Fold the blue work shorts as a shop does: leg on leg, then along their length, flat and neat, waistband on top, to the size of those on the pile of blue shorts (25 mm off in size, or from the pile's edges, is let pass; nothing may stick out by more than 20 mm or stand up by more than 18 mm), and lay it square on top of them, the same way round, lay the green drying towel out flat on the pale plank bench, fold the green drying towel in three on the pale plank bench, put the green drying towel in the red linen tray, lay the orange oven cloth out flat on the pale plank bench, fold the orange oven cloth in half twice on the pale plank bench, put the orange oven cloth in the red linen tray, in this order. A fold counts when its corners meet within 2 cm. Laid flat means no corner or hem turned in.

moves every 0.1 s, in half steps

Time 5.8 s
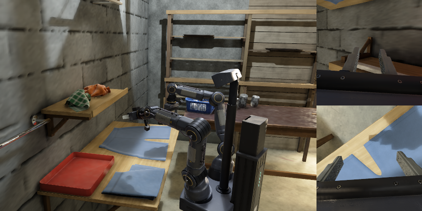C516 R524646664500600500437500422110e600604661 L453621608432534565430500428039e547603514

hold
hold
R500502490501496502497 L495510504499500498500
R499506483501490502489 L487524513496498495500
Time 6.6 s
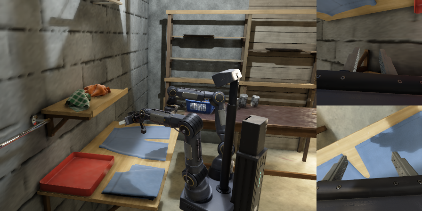C516 R522650657497600501451500413090e601603660 L446633614433544560433500426039e539601522

R491526443503466508500 L453572537488494484500
R490528442503466508490 L450574537488492484500
R490530442502466506500 L450570537486492486500
R490530442502466506495 L451564539486492486500
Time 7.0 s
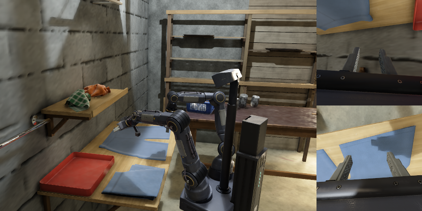C516 R519657644492600502476500403065e601603659 L434649623437558551437500422039e525601535

R491530441501466507500 L451562539489494486500
R490532439499466508495 L450560540491496489503
R490534439497466510500 L449556538493496491500
R490534439497466510495 L450554540494496492500
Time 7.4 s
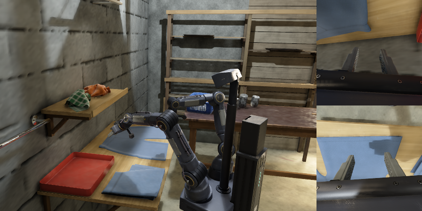C516 R517664631485599499500499400055e599603658 L423662631440567545440500420042e513605548

R490534439497466510500 L448552541494498492500
R491536438499466508495 L447550539494498492500
R491538438499466508500 L447548539494498492500
R491538438497466510496 L447546539494496492500
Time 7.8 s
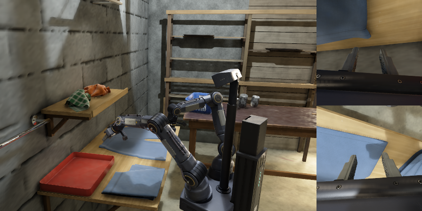C516 R514672618480598494524499403046e596603657 L412673640444572541441500419042e501613560

R492536445497470510500 L452538536494496492503
R494532451499474508500 L456532532495498494500
R496524460499480506500 L467522523496498495500
R498516471498486504500 L478514517498498497500
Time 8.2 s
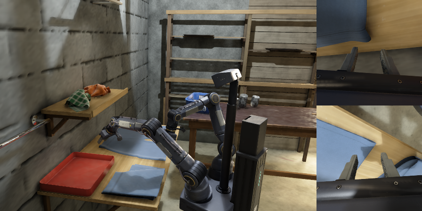C516 R513678609477597490540500409046e591604657 L404679645447576537443500418045e492624570

L490504510
R502502496
hold
hold
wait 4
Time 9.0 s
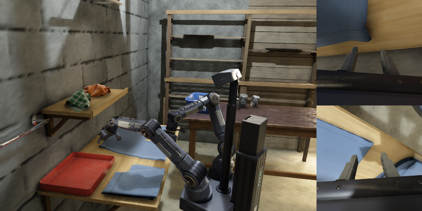C516 R512679608477597489542500409046e590605657 L403680646447577537443500418045e491626572

R503498500
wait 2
R500506497501498502500 L501502504
R498514497 L497508510502500499500
R493522495503500500500 L496516514
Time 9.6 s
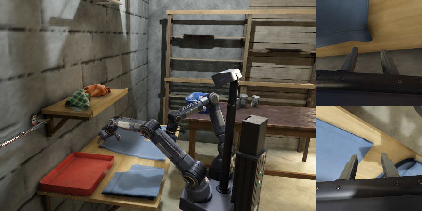C516 R512679608476597489543500410046e590605657 L403681647447577537443500418045e491627573

R493528495504502502500 L494520515503500498500
R496532495 L496524514
R498534497504500502500 L496526508503500498500
R499534498e480510503 L499530506
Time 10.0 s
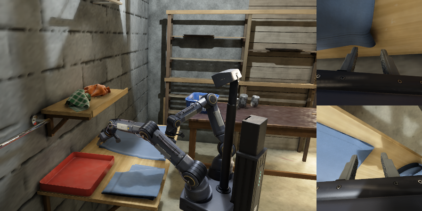C516 R511687607476597492542503409046e586606655 L401686650449577538443503418045e489630575

R500532500 L500530500
R503528500 L503526500
R502520499 L502520499
R502510499 L503510500
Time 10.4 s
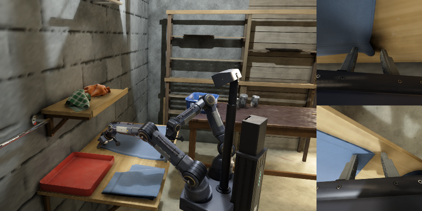C516 R511692607475597492542503409046e583607656 L401692650449577539443503418045e488632575

hold
L503502500500500500500
hold
R503500500500500500492 L503502500500500500493
R501500502 L504502502
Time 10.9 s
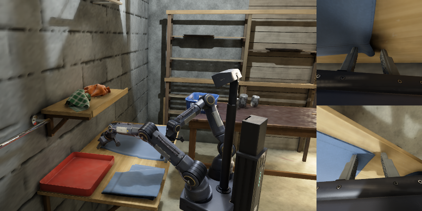C516 R511693607475597492542504409046e583607656 L401692650449576539443504418045e488632575

R500500503500500500486 L505502503500500500487
R499500506
R501500504498500501480 L504502502497500500491
R501500502 L504502502
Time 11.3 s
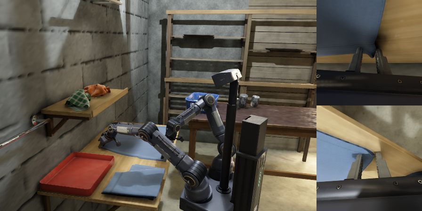C516 R510693608475596492542504409026e583607656 L401692651449576539443504418026e488631575

R501500502500500500493 L504504502497500500493
R500500503 L504504502500500500500
R500500503500500500493 L504504502500500500493
R500500503
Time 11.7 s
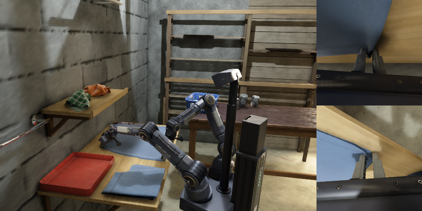C516 R510693609475596492542504409012e583607656 L402692652449576540443504418012e488631576

R500500503499500498495 L502504503497500500495
hold
R500502503 L504504505
R501502504500500500495
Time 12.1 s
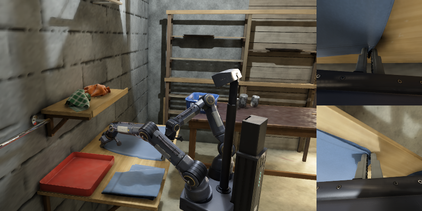C516 R509693609475597492542503409002e583608657 L402692652449576539443503418007e488631576

R499502506 L505504503
hold
hold
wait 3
R501488502500502500500 L504498502500500500500
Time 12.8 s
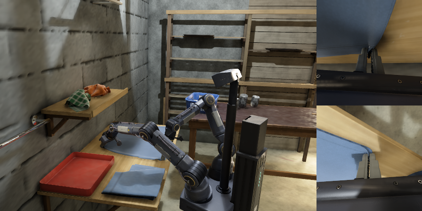C516 R509692610475597492542503409002e583608657 L402692652448576539443503418007e488631577

R501474504499504498500 L504490502500500503500
R502456506499506498500 L502478503499500506500
R503446510498510497500 L502468503501500507500
R503440513498510497500 L504466502501500507495
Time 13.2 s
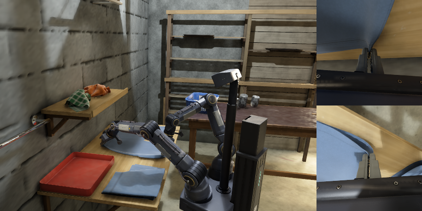C516 R509684612477597492537501407002e586606657 L403687653446574539443501418005e490630577

R502442516498510497500 L504470502501500507500
R504442518499512496500 L502472503502500506500
R503444520499516496500 L502474503
R503444523502516496500 L502476503502500503500
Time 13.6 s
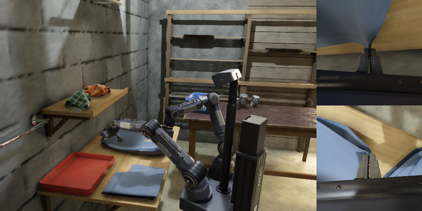C516 R509672616479597493528499404002e590605657 L403682654443572540443500418003e492627576

R503446526502516496500 L503476508502500503500
R504446527502516496500 L503478508502500506500
R505446532502516496500 L503478508
R506446536502516496500 L505480509502500503500
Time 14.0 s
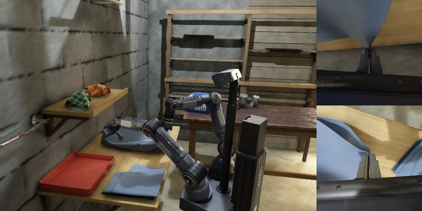C516 R510661622481598497518500402002e592604656 L403678655441570541443500418003e493626577

R506450536500516497500 L504480512502500503500
R504460530500514497500 L505486509502500503500
R503470523500510497500 L504490505502500503500
R503484513 L501494502
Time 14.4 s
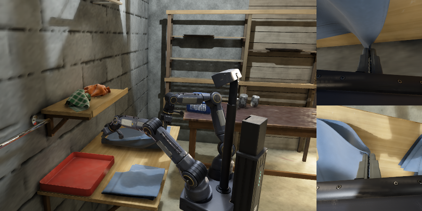C516 R510654627482598498509500400002e594603656 L404676657440568542443500418003e494625577

L501496502
hold
L503498500
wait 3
B501499500
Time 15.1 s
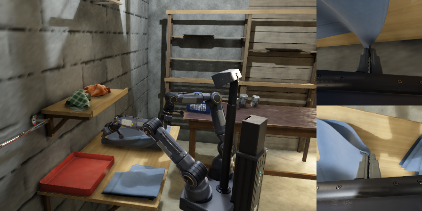C516 R510653628483598498509500400002e594603656 L404676657440568542443500418003e494625577

B503494501
B508485502
B513474504
B518465505
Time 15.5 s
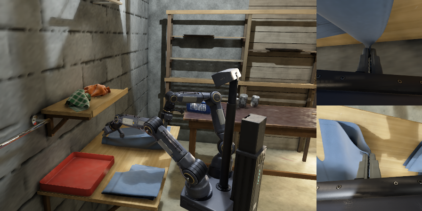C516 R511653633483598498510500400002e595603662 L404676662440568542443501418003e495625583

B521458507
B525451508
B528446509
B531440510
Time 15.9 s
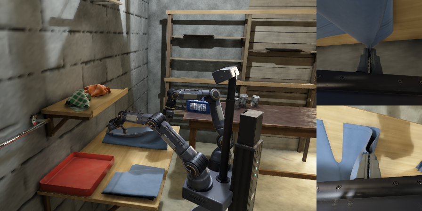C516 R515653656483598498512500401002e597603683 L407676682439568540445500416003e499625602

B532438510
B533435510
B533437510
B533436510
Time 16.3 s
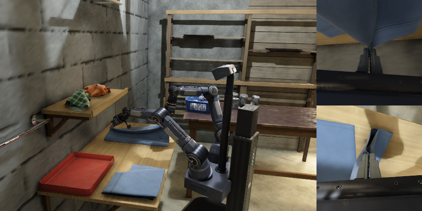C516 R519653682483598497515500401002e600603712 L410676705438568538448500415003e505625628

B531440510
B528444509
B526449508
B523456507
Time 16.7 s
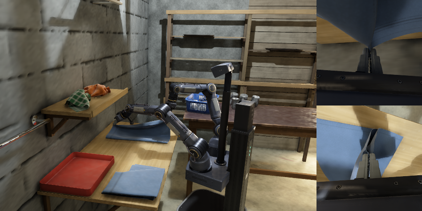C516 R521654703483598497517500402002e602603737 L412676723437568537450500413003e509625651

B519463506
B514472505
B509482503
B505491501
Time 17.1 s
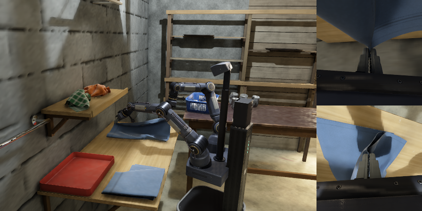C516 R522653715483598496519500402002e603603751 L413676734436568536451500413003e511625663

hold
hold
hold
hold
hold
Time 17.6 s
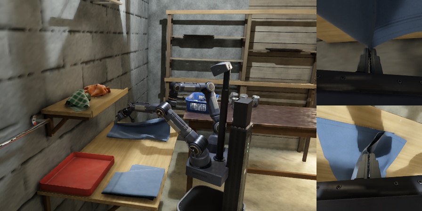C516 R522653716483598497519500402002e603603752 L413676735436568536451500413003e511625664

hold
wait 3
R505502509497502500500 L503498500498500501500
R505508522492506499500 L501500502497498502500
R506514536486510498500 L501502504494498502500
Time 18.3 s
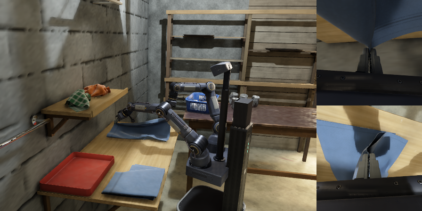C516 R522655718483598493516496401002e604603753 L413676735436568535452499412003e511625664

R506520546483512498500 L499504506494498502500
R508526555479514496500 L498504504492496503500
R507532561476516496500 L498508504491496505500
R507536563475518497500 L499510508489496506500
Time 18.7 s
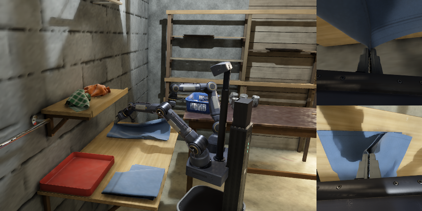C516 R524661730484597480506481402002e609604758 L413678736434569529454493412003e511627668

R507538561475518497500 L499510508489496506500
R508538558475518497500 L498510507491496505500
R506542556475518497500 L498512507490496503500
R505544555478518497500 L495514507488494504500
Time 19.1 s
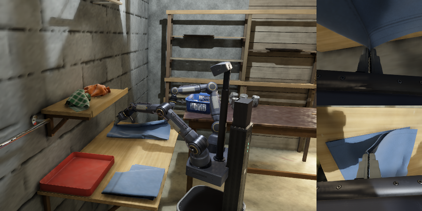C516 R525670742482592465493463407002e613606764 L412681738431569522456485411003e512629674

R504548553478520497500 L497514510487494506500
R504550550477522500500 L496516508487492506500
R503552549478522502500 L496518508487492506500
R504550543480520501500 L496520508487494506500
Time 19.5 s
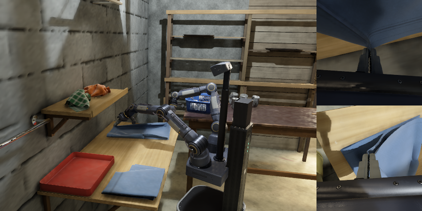C516 R525679751477586455481451415002e614609770 L411684739428568513461476411003e512634681

R503544536484518500500 L497516505488494504500
R504536527487514500500 L498512504492496503500
R502526519492510499500 L500506503494498502500
R502512509 L500502500497498502500
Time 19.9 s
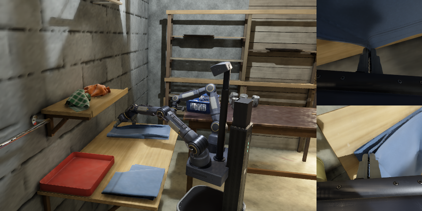C516 R525687758472582449472443423002e614612774 L410687741427568506464469412003e512638685

hold
hold
hold
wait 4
R503502500 L499502498
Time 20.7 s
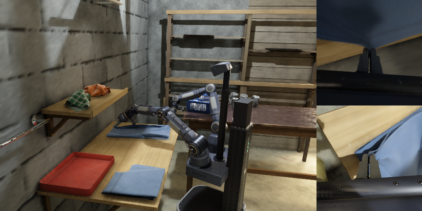C516 R525687758473582449472443423002e614612774 L410687741426567506465469412003e513638686

R505504503 L497504500
R507506505 L497506502
R508506504500500500526 L497506502500500500525
hold
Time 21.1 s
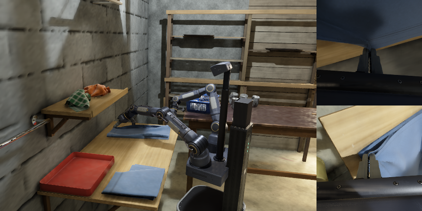C516 R526689759472582449472443423002e614612775 L410689741427568506465469412003e512640687

R503500500
hold
hold
hold
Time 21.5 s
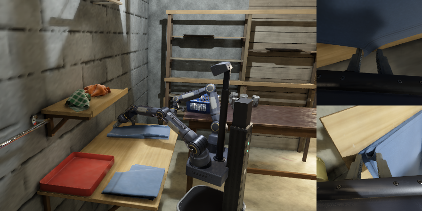C516 R526689759473582449472443423028e615612775 L409689741426567506465469412028e512640687

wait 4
R500498497
hold
hold
hold
R506488508 L508488501
R509476518 L517474505
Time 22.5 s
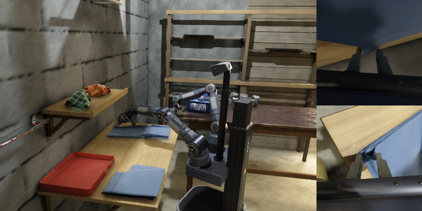C516 R527687760473582449472443423028e615612775 L410687742426567506465469412028e512640687

R513462526 L528458506
R513456526 L537452504
R508452519508498497500 L547444495504500492500
R502452509515494493500 L556444484506500482500
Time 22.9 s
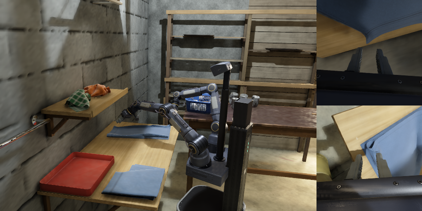C516 R529678765474584452472446421028e617611773 L418677742429570507464472411028e517632685

R494454502519492492500 L560444470507500477500
R490458503519492492500 L565448463509500475500
R487462503521492491500 L569452455509500475500
R486464501521492491500 L570456450507500474500
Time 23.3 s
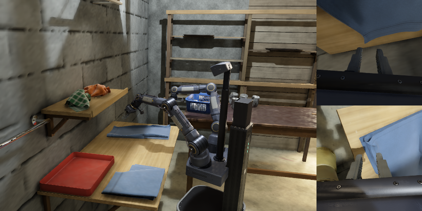C516 R527671766481590461474457413028e614609770 L430668736440579511460482410028e521620674

R486466501521492491500 L570462447507500474500
R488468502519494492507 L570468450506500475507
R489470499519494492500 L570472447501496476500
R489472496518494493513 L570476447496494475513
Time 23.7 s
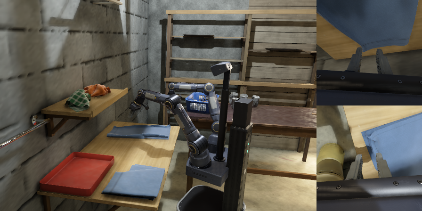C516 R523664766489596475476473407028e608609768 L446661724455588513459493409028e526611661

R488472494516494495500 L569476445496494475500
R487472493515494493514 L571476441496494475514
R487474487515496493500 L571478441496494475500
R486478486516496495506 L572482440494494477506
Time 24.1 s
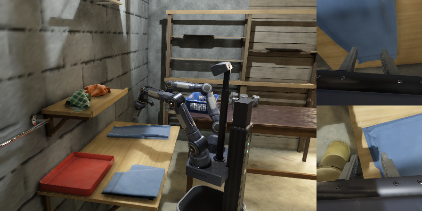C516 R520659764494599485479484404053e602609765 L460656713470595509461497408053e531606653

R486478483516494495500 L573482437494494477500
R486478483516494495505 L574486436496494475505
R486482483513496494500 L565490441494494477500
R489486486512498496500 L556494448495496481500
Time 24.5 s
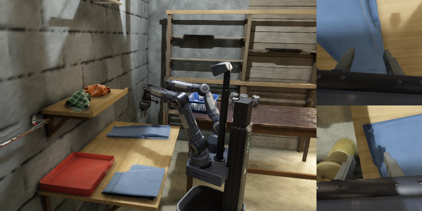C516 R517655761498600496482495402058e596610761 L474654700485599505465499406058e537603643

R491492489509498495500 L544496460496496485500
R495494491508496497500 L534496468498498488500
R498496494 L518498484
R500498497501500502503 L506500495499500498503
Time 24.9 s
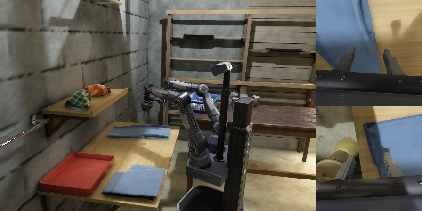C516 R516654760500600500483500401058e593610759 L479654695491600504466500406058e540602638

hold
hold
L502498499
hold
hold
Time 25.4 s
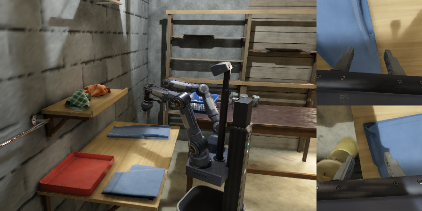C516 R516654760500600500483500402061e593610759 L479654695491600503466500406061e540602638

B500500504
B500499515
B501497530
B502495546
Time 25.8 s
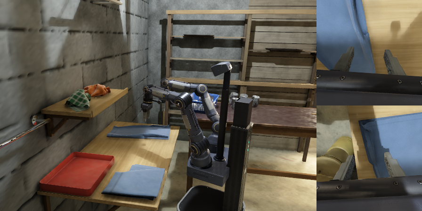C516 R513654756499600500487500401061e590610759 L478654690491600503470500405061e541602636

B502494559
B502494569
B502494575
B502493575
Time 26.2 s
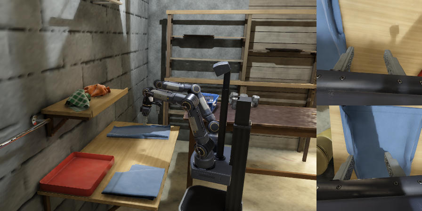C516 R500654739500600500505500400061e576610756 L478654668491600501488500401061e550602626

B502494570
B502494565
B502495554
B501496537
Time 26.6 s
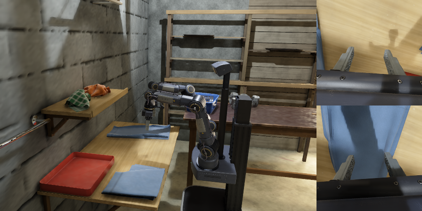C516 R490654719500600500525500403061e562610750 L483654645491600499508500400061e561602618

B501498521
hold
hold
hold
hold
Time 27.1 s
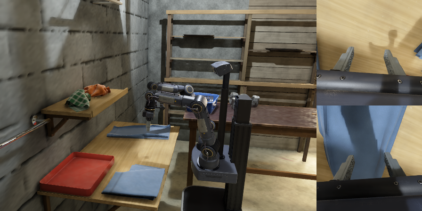C516 R489654716500600500527500404061e559610749 L484654642491600499510500400061e563602617

R499498506500496500500 L501498504500506500500
R499500511500492500500 L500500510500512500500
R497502518500488500500 L499500518499520498500
R493502523500482500500 L499502524498528497500
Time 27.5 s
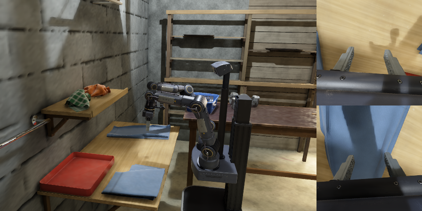C516 R489654718500600500532500405061e559610750 L483654644491600500502500400061e562602618

R490502529500478500500 L498504532499534496500
R489506532500476500500 L497506535499538496500
R491508533500476500500 L496506537500540497500
R491508533500474500500 L496508537498540497500
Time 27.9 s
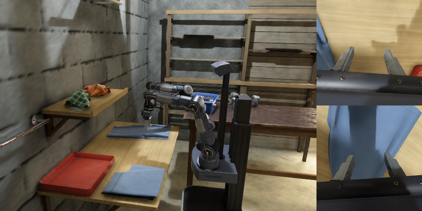C516 R486655724500600500547500412061e558611752 L482655651494600501476499403061e558603620

R489508532500474500500 L496510539498540497500
R491510530501474502500 L497512541498540497500
R491512530501474502500 L497512541500540497500
R491512527500474500500 L494512541499540496500
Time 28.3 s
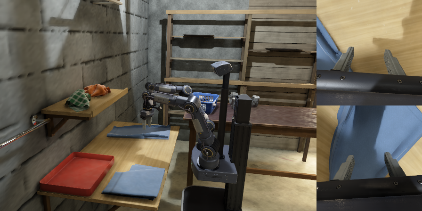C516 R484658731500600500563500422061e557613755 L481658659497600501450499414061e553604624

R491514527500474500500 L492514542499540496500
R491516527500474500500 L494516543498542497500
R494514525500474500500 L495514542499540498500
R493514523500474500500 L494514543499540498500
